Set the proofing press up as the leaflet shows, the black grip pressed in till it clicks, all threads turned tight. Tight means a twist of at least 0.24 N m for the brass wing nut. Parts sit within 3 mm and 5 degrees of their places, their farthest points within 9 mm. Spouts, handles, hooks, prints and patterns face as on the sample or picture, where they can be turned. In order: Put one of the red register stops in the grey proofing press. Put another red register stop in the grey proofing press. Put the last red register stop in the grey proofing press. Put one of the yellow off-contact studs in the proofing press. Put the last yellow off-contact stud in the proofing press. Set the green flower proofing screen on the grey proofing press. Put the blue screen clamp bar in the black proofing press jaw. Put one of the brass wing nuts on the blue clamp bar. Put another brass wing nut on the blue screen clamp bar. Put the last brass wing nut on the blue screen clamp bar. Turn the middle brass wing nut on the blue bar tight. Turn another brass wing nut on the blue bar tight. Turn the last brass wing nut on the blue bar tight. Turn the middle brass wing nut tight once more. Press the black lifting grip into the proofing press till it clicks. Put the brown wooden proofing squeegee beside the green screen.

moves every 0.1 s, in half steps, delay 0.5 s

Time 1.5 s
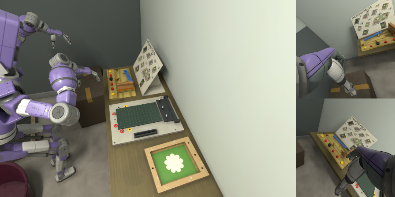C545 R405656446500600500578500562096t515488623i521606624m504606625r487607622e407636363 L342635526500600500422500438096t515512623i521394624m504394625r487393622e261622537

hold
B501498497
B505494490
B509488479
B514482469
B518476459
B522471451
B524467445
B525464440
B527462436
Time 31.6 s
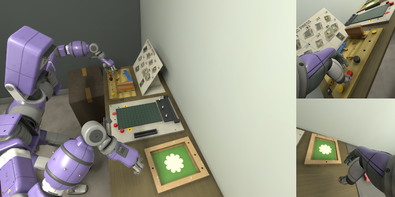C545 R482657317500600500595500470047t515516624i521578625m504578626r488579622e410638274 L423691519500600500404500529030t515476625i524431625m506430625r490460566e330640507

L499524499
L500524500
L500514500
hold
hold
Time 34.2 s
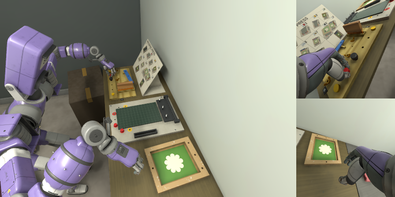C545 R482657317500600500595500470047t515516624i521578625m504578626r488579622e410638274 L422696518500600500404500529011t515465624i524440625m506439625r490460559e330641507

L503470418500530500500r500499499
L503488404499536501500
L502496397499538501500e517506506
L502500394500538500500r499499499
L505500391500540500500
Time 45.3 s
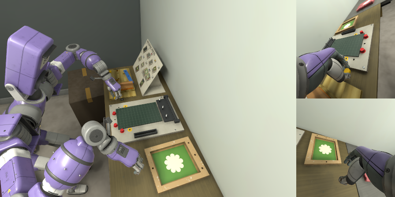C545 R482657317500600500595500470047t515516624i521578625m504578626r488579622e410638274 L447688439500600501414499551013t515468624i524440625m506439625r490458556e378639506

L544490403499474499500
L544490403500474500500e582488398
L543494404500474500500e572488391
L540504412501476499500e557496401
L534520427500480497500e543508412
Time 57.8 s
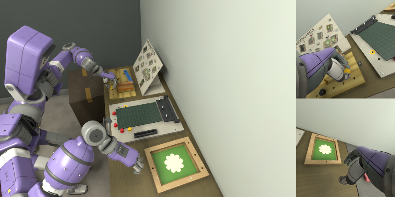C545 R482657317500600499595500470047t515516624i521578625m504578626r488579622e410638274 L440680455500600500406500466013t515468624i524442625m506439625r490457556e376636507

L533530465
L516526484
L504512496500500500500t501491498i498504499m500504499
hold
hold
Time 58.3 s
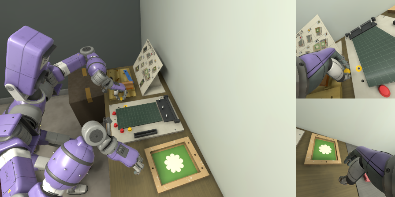C545 R482657317500600499595500470047t515516624i521578625m504578626r488579622e410638274 L458688436499600500411499454013t515468624i524442625m506439625r490457556e404638491

L500500500i499506498
L501502499
L503504497
L501506496
L500508497
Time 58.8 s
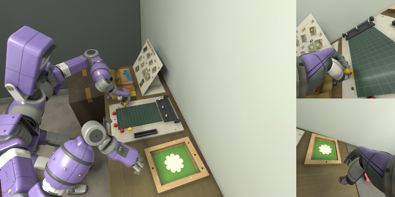C545 R482657317500600500595500470047t515516624i521578625m504578626r488579622e410638274 L461692433500600500412500453013t515468624i524441626m506439626r490457556e406640489

L500508500
L500508500
L500506500
hold
hold
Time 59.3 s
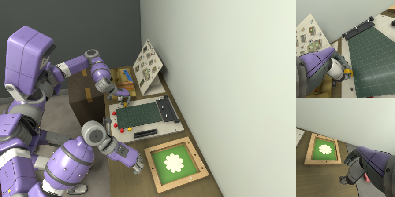C545 R482657317500600500595500470047t515516624i521578625m504578626r488579622e410638274 L462693432500600500412500453013t515468625i524441626m506439626r490457556e407641489

hold
L500508500
L500516500
hold
L500504500
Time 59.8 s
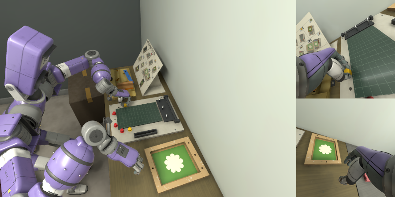C545 R482657317500600500595500470047t515516624i521578625m504578626r488579622e410638274 L462694432500600500412500453013t515468625i524441626m506439626r490457556e407641489

hold
hold
Lt500495499i499503499m500502499
Lt500501500i500501500m500501500
Li500499500m500499500
Lt500501500i500498500m500498500
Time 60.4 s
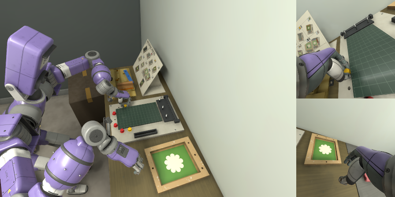C545 R482657317500600500595500470047t515516624i521578625m504578626r488579622e410638274 L462696432500600500412500453013t515468625i524441626m506439626r490457556e407642489

Lt500502500i500497500m500497500
Lt500503500i500497500m500497500
Lt500508500i500490500m500492500r500501504
Lm500494500r500502506
Lt500504500r500502508
Li500498500
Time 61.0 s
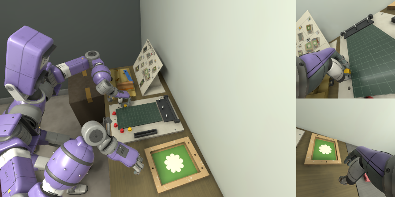C545 R482657317500600500595500470047t515516624i521578625m504578626r488579622e410638274 L462696432500600500412500453018t515471625i524439626m506437626r490457556e407642489

Lt501501500r500500504
Lr500500502
Lt501501499
Lr500500501
Lt501501500
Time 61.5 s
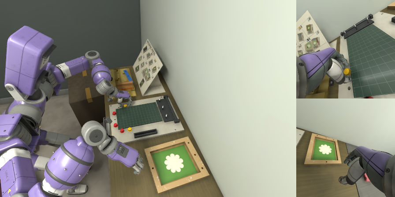C545 R482657317500600500595500470047t515516624i521578625m504578626r488579622e410638274 L462696432500600500412500453033t514477625i524429626m506430626r490460564e407642489

hold
Lt502500500
L500490500t502503500i500498499m500497499
L500470500
L500448500i500498500m500498500e499470501
L500432500t499500500e497460503
L500432500
L500448500t499499500
L501464499
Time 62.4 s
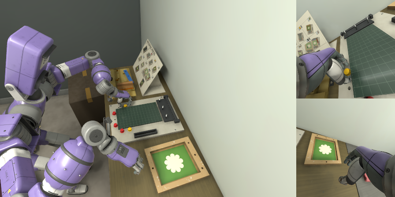C545 R482657317500600500595500470047t515516624i521578625m504578626r488579622e410638274 L462695432500600500412500453035t516479624i524429625m506429625r490460566e407641489

L500484500
hold
hold
hold
B503498502
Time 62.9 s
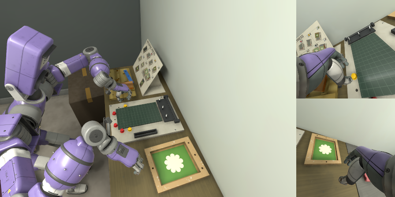C545 R482657317500600500595500470047t515516624i521578625m504578626r488579622e410638274 L462680432500600500412500453038t515480624i524427626m506427626r490460566e407634489

B513492508
B528485517
R507506499501500501500 B541478524
R510506499 B547474528
R504502499 B547474528
B542476525
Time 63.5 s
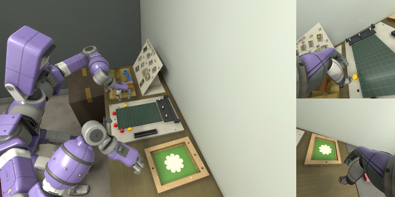C545 R486656318501600499596499471047t515516624i521578625m504578626r488579622e413638273 L463678433500600500412500452037t515480624i524427626m506427626r490460566e408634488

B532482519
B517490511
hold
hold
hold
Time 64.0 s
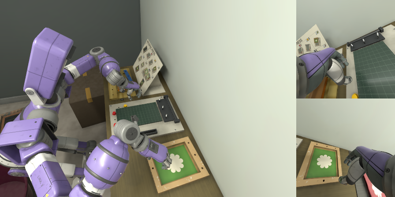C545 R517657322500600500598500480047t515516624i521578625m504578626r488579622e447638272 L484679435500600500417500444037t515480624i524427626m506427626r490460566e421634485

hold
hold
hold
R500500500 L499500499500502500500
R506504500500498500500 L503502489500508500500
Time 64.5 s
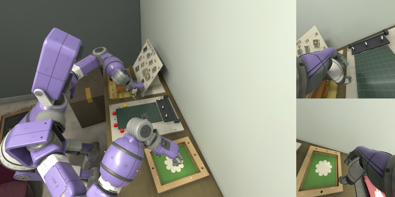C545 R519657323500600500598500481047t515516624i521578625m504578626r488579622e453638272 L485679435500600500418500443037t515480624i524427626m506427626r490460566e424634485

R511508500500496500500 L507502476500516500500
R516512501500496500500 L510502459500526500500
R520516503500494500500 L513504448500534500500
R525520503500492500500 L514504443500538500500
R531522503500492500500 L516504442500540500500
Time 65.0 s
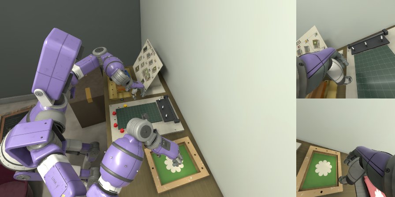C545 R520658323500600500598500482047t515516624i521578625m504578626r488579622e453638272 L486679434500600500416500446037t515480624i524427626m506427626r490460566e424634485

R537524503500490500500 L516506439500540500500e520502483
R538528504500488500500 L516506439499540499500e520498480
R538530504500488500500 L514504441499540499500
R538528504500490497500 L516504442500540500500
R538528504500490497500 L514506441499538501500
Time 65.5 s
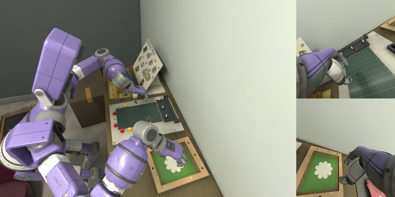C545 R526662324500600500599500488047t515516624i521578625m504578626r488579622e455640273 L489680422500600501404500471037t515480624i524427626m506427626r490460566e429635481

R540528503500490500500 L514504441497538500500
R540528503500488500500 L514504441499540499500
R538528504501488499500 L516504442500540500500e523500472
R538530504501488499500 L517504441500540500500
R540528503500490500500 L516504439499540499500
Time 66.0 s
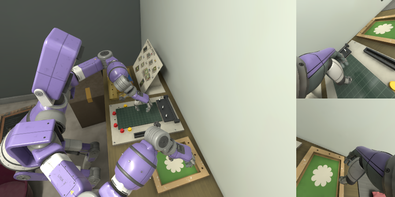C545 R536669325500600500600500498047t515516624i521578625m504578626r488579622e458643277 L493681406500600501400500507037t515480624i524427626m506427626r490459566e435636475

R540528503499490499500 L514506441499540499500
R538528504499488499500 L516504442499538499500
R537528503500488500500 L514504441500538500500
R538528504501490499500 L514506441500540500500
R538526504500490497500 L516504442500538500500
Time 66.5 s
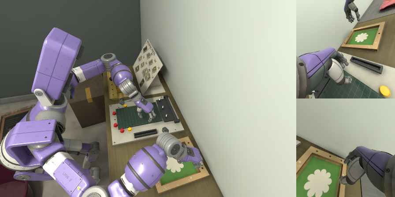C545 R546676326499600500600501508047t515516624i521578625m504578626r488579622e462646282 L497682390500600501409500542037t515480624i524427626m506427626r490459566e441637468

R538528504499488499500 L514504441499540501500e523506452
R537528503500488500500 L514506441499540499500
R537528503500490500500 L514508443499540499500
R534526503500490500500 L514510446499540499500
R528524503500492500500 L513512451500538500500
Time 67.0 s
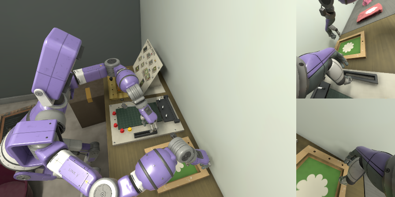C545 R557684328500600500598500519047t515516624i521578625m504578626r488579622e467648289 L502684373500600501432499573037t515480624i524427626m506427626r490459566e447640457

R525522503500494497500 L511520455500534500500
R525528503499496501500m499509500 L514530460500528500500
R521532504m499514500 L516542473500516500500
R518532504m499518500r499506500 L514546486
R510506501500500503500t500503500i500498500r499504500 L507496507500498503500 B500500500
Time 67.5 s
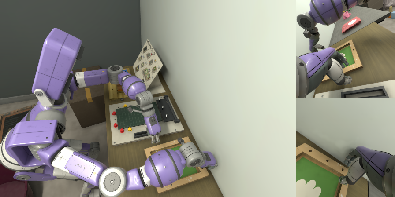C545 R564689328500600500596500527043t515516624i521578625m504570625r488578622e471650298 L505685360500600500459500591037t515480624i524427626m506427626r490459566e453644442

R510506501500500503500m498521501r499505500
Rm498521501 L506486506500498500500
Rm498523501
Rm498524500r500501499 L506504500
R511500503m498524500r500500499
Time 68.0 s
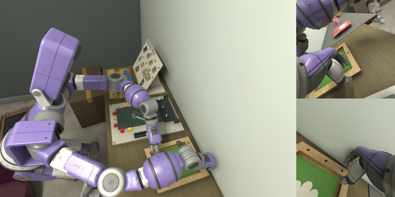C545 R565692328508600501596492528041t515516624i521577625m505566624r488576622e469652296 L506691354499600500471500596037t515480624i524427626m506427626r490459566e454648434

R510500501m498525499
R510498501m497525499r500499500
R508498503m497524499r500499501
Rm497523499
R508496503m497522498r500499500
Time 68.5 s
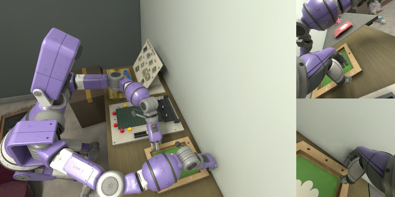C545 R565692327508600501596492528040t515518624i521576625m504570625r487578621e469653295 L506689355500600500470500595037t515480624i524427626m506427626r490459566e454647435

R508496503m498521498
R507496501
R507494501m498518499
R507494501m498516499
R501494499500502506500m498514499 L504514499
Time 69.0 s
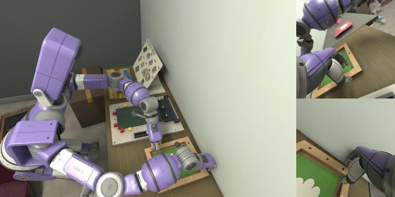C545 R563693327507600501596493528043t515518624i521576625m504578625r487576621e468653294 L506689355500600500470500595037t515480624i524427626m506427626r490459566e454647435

R494496494500506508500m499512499 L507530496
R489496489500508511500m499508499 L507540493500502500500
R486498486500508511500m499503499 L506540494
R487500490500506508500m500494500 L503538497
R493498496m501487500 L500532500
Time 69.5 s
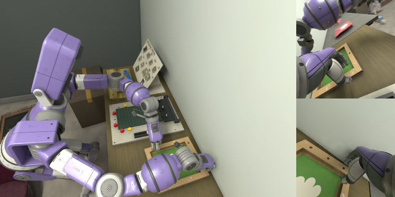C545 R563693327505600500596495528046t515518624i521576625m503584626r487576621e468653294 L506689355500600500470500595037t515480624i524427626m506427626r490459566e454647435

Rm502487500 L500522500
Rm501491500
hold
hold
hold
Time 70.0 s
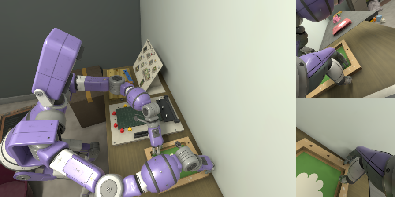C545 R560693325499600500597501523047t515519624i521576625m503585625r487576621e468652292 L507699354499600500471500596037t515480624i524427626m506427626r490459566e454653433

Rm500499500 Lm501499500
hold
L501502499
Lm500499500
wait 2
Lt500497500i500504500m500504500
Lt500496500i500505500m500505500
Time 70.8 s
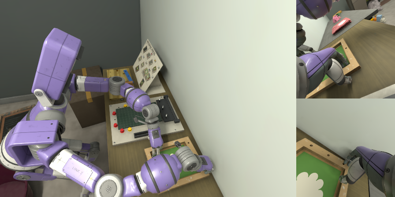C545 R560692325499600500597501523042t515519624i521576625m504575625r487576621e468652292 L507700354500600500471500596037t515480624i524427626m507427625r490459566e454654433

Lt500496500i500506500
Lt500496500i500506500m500505500
Li500506500m500505500
Lt499497500i500507499m500505500
Lt499497500i500507499m500505500
Lt500499500i499504500m500505500
Li499501500m500501500
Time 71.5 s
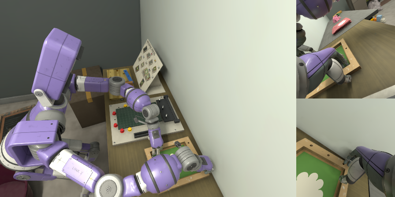C545 R560692325499600500597501523042t515519624i521576625m504575625r487576621e468652292 L508700354500600500471500596026t516475624i524433626m507433625r490459566e454654432

Lt501487497i499505498m499504498r500500499
Lt502476493i498510497m499508496r500500497
Lt503470489i498513495m499512494
Lt503472490r500500497
Lt503472490i498515495m499514494r500500497
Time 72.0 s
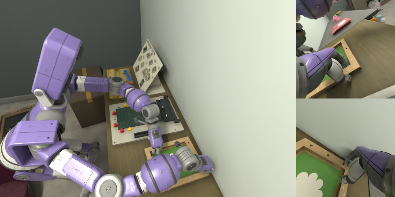C545 R560692325499600500597501523042t515519624i521576625m504575625r487576621e468652292 L508700354500600500471500596021t515474624i524438626m507438625r490459566e454654432

Li498515495
Lr500500497
hold
L497502500t503471489m500513494r500499497
L489502500500502500500e500494508
L480502500500506500500
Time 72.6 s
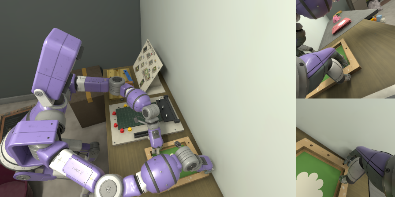C545 R560692325499600500597501523042t515519624i521576625m504575625r487576621e468652292 L508700354500600500471500596019t515472624i524439625m506438625r490459561e454654432

L477502500500508500500r500499498
L477502500500506500500
L477502500500506500500
L480502500500506500500
hold
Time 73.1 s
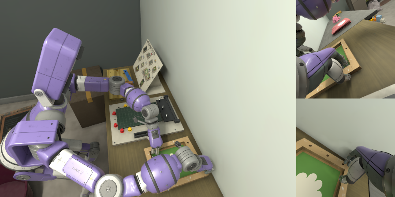C545 R560692325499600500597501523042t515519624i521576625m504575625r487576621e468652292 L506700354500600500472500596018t515472624i524439625m506439625r490458558e454653434

L497502500501502501500
hold
hold
R501510510500496500500
R503520517500494500500 Lt501472490r500499500
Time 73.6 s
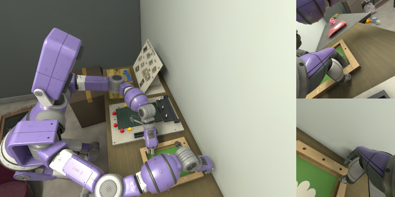C545 R560692325499600500597501523042t515519624i521576625m504575625r487576621e468652292 L501700354500600499477501597018t516472624i524439626m506439625r490458556e453654437

R501528516499494499500
R500528508
R500526503
R501522501
R500516500
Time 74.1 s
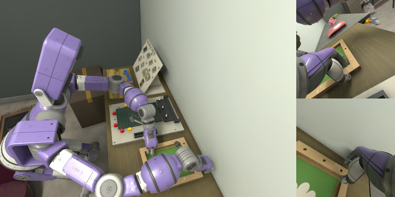C545 R560694327499600500597501525042t515519624i521576625m504575625r487576621e468653294 L501700354499600500477500597018t516472624i524439626m506439625r490457556e453654436

R500506500
hold
hold
Rt500502500i500498500m500498500r500498500
Rt500504500i500496500m500496500r500496500
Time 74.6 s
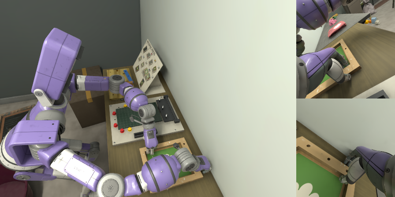C545 R560700328499600499596501527042t515519624i521576625m504575625r487576621e468656294 L501700354499600500477500597018t516472624i524439626m506439625r490457556e453654436

Rr500496500
Rt500500501i500496500m500496500r500496500 Lt500472490m499512495
Rt500498500i500496500m500496500r500496500
Ri500496500m500496500r500496500
Ri500496501m500496501r500496500
Ri500496500m500496500r500496500
Ri500495500m500495500r500496500
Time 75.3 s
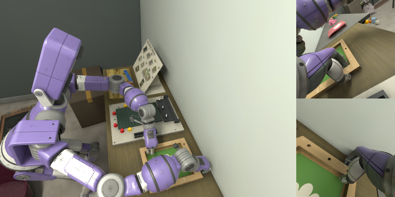C545 R560700328499600500596501527036t515521624i521572625m504572625r487572621e468656294 L501700354499600500477500597018t515472624i524439626m506439625r490457556e453654436

Ri500494500m500495500r500496500
Rt500502500i500499500m500499500r500495500
Rt501513498i500495498m500498499
Rt502524495i500490496m500496497 L501502501
Rt503531492i499486495m501493497r501496499
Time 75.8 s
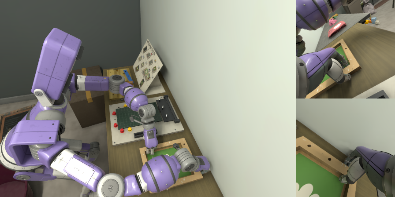C545 R560700328499600500596501527032t515519624i521566626m504566625r487566621e468656294 L501700354499600500477500597018t515472624i524439626m506439625r490457556e453654436

Rt503529492r501495498
Rt503530491i499484495m500491497
Rm500491497
hold
hold
R501480499 L500482500
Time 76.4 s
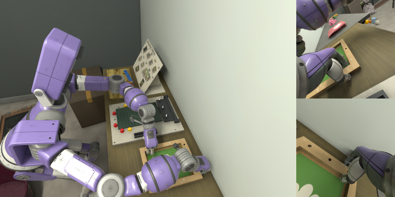C545 R560700328499600499596501527027t515521624i521563625m504563625r488563622e468656294 L501700354499600500477500597018t515472624i524439626m506439625r490457556e453654436

R501460499 L500460500
R501442501501500499500 L501442499
R499442504 L497442503
R493446518 L493446518
R486452537e504476501 L487452538e493472544
R477466559e504482504 L477464562500502500500e487480564
R471476576 L473476578e477492576
R467484583499502501500 L469484585500502500500e471500579
